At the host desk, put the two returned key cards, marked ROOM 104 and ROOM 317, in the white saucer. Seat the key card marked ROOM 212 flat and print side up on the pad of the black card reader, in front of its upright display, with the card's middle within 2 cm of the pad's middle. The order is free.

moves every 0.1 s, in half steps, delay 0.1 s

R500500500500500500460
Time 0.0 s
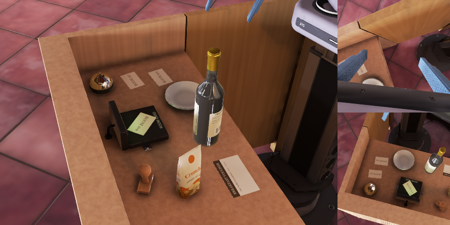C542 R550665543480594526597523491128e624551530

R491502489500498504460
R476506470501494513460
R459512446498492523476
R441514426492490529500
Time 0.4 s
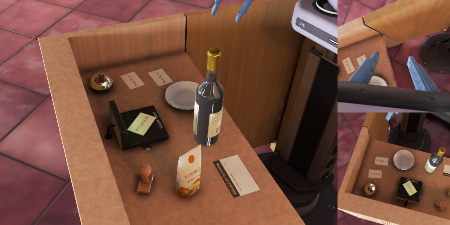C542 R546666539473593526595530494064e623551529

R431516413483492530500
R428518406473496529500
R430520407466500524500
R432518411461504517500
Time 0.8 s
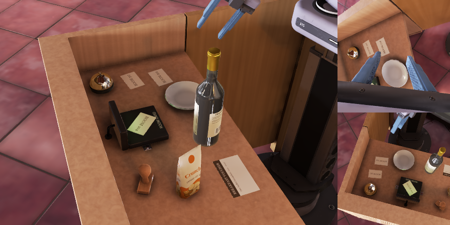C542 R533669523455588515588546493064e616552527

R440516424464504511500
R456512445473502505500
R467508462478502502500
R471506466481504500500
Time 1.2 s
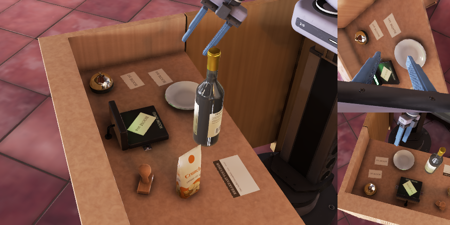C542 R520673506447585493584550479064e606555524

R470506467482504502500
R471506466481502500500
R471508466480502498500
R470510464481502496500
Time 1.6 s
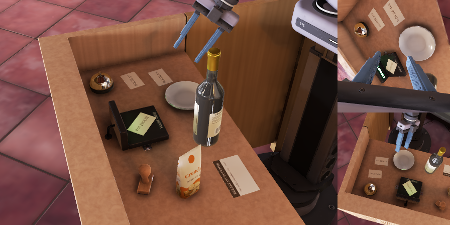C542 R514675499447583483583547470064e600557523

R469510463481502493500
R469510463480502491500
R462512455476502489500
R448520436470502486500
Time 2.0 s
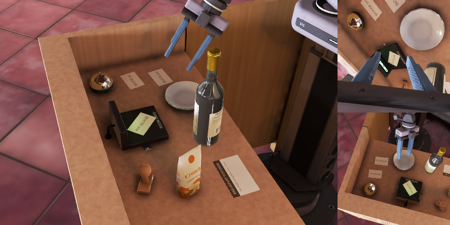C542 R508677492450582474584540463064e592561522

R435530420464502480500
R431536418466500476500
R439538425473498477500
R448538436482498478500
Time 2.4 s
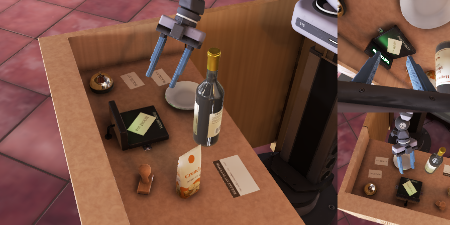C542 R494684475463580453588515456064e577573520

R458534449487498482500
R470530464491498486500
R484520479496498493500
R494508490499500498500
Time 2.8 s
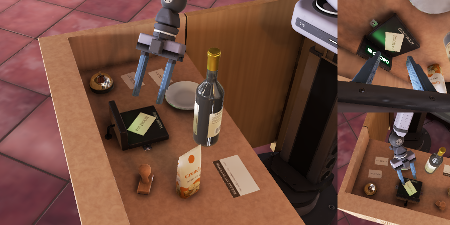C542 R486691466474580446590500457064e565588517

hold
hold
hold
R493516488500498500463
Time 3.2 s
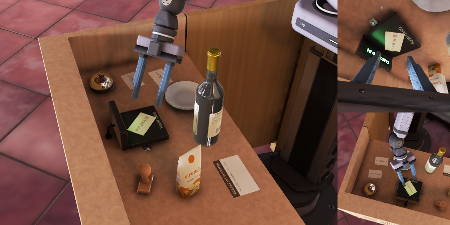C542 R486692465474580446590500457064e564590516

R487532475
R485544472
R486546478
R491546486498498501500
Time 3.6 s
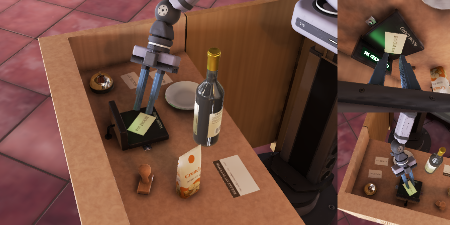C542 R483699461475580446591500458027e561596514

R495542492
R497534495
R500524496500500500500
R500512500
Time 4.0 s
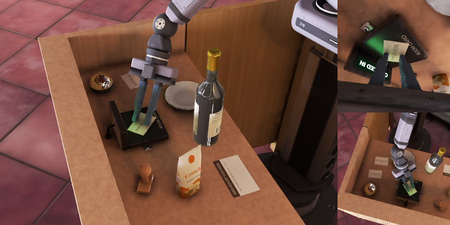C542 R482707459475580445591500459027e559604513

R500510500
hold
hold
R505510518
R509512537
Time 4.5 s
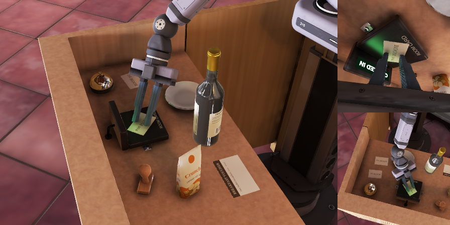C542 R482707459475579445591500459027e558605513

R514512552
R517512558
R517512549
R512510537
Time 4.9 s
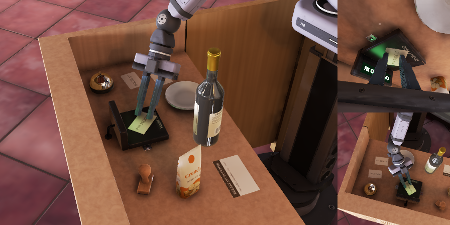C542 R484707467474579444591501459027e559601517

R509500522
R506488513
R502486503
hold
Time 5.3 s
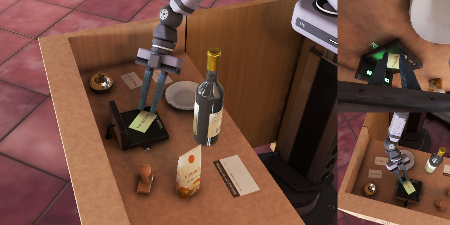C542 R486706472475580445591500459027e559599520

hold
hold
R493490478500500500494
R487482456
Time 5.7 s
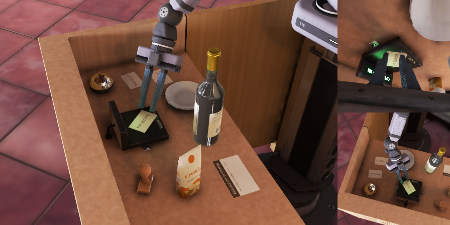C542 R486705472475580445591500459027e559598520

R483484442
R481490436
R483498435
R485504439
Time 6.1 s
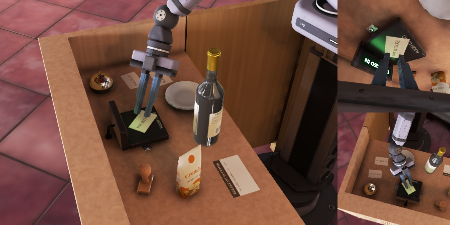C542 R483702463475580445591500459021e560601514

R487516454
R491526470
R496528486
R498522497
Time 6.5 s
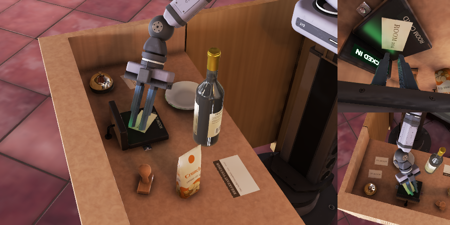C542 R480704451476580445591500459021e559608509

R501512509
R505510518
R510510531502500499500
R513510544
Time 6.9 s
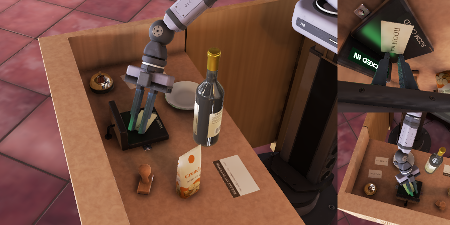C542 R479707451475579444591500459021e558609509

R515510543
R514510536
R511508529
R507506519
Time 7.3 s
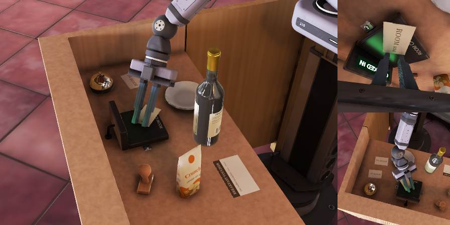C542 R481707458474579445591501459021e558605513

R504496510
R502486503
R500486500
R502494499
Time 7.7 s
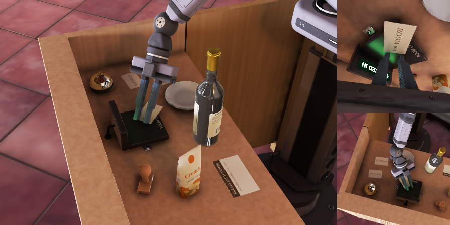C542 R482706461475580445591500459021e559603514

hold
hold
R505498511500500500540
R512496526500500500540
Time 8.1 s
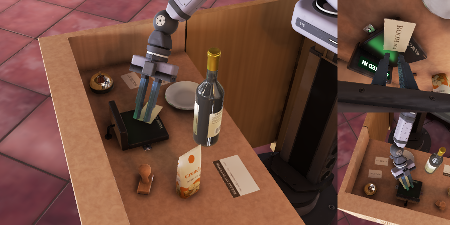C542 R482705461475580445591500459021e559602514

R517496541500500500540
R519498549500500500512
R521500553
R523502552
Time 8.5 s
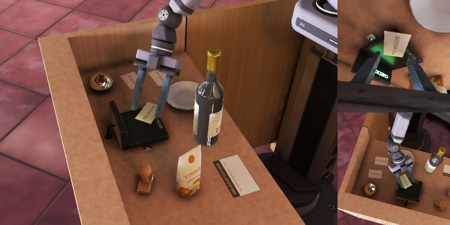C542 R486704469475580445591500458066e560598518

R518506540
R513512527
R507518515
R503520505
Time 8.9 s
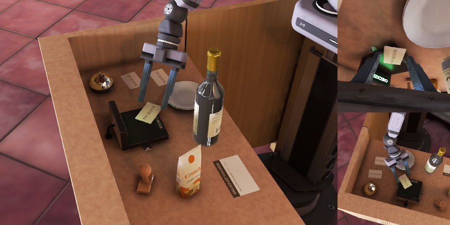C542 R490706477475580445591500459066e560595522

hold
hold
hold
R500502500500500500497
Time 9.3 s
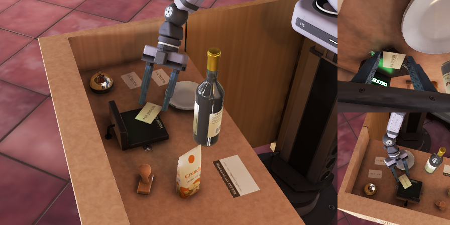C542 R490708478475580445591500459066e560596523

hold
hold
R500500500500500500497
hold
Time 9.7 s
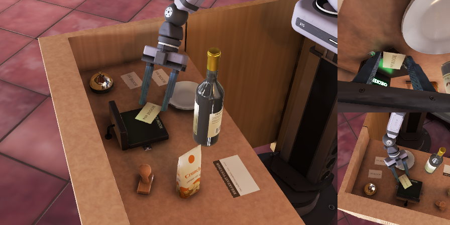C542 R490708478475580445591500459060e560597523

R500500500500500500497
hold
R500500500500500500497
hold
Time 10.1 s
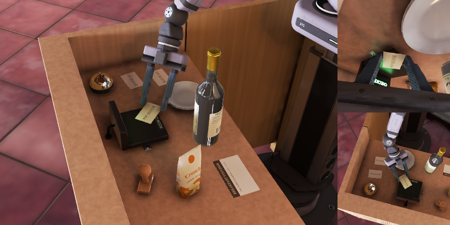C542 R490708478475580445591500459054e560597523

R500500500500500500497
hold
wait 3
R503480501500504500500
R509462506502512499500
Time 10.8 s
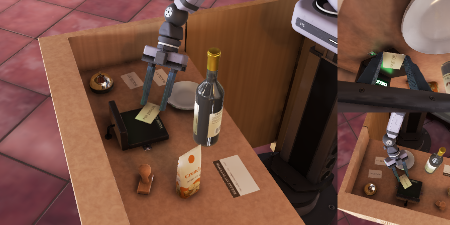C542 R490708478475580445591500459052e560597523

R526450519502518499500
R550454530502522499500
R567468543503526498500
R576486549503526498500
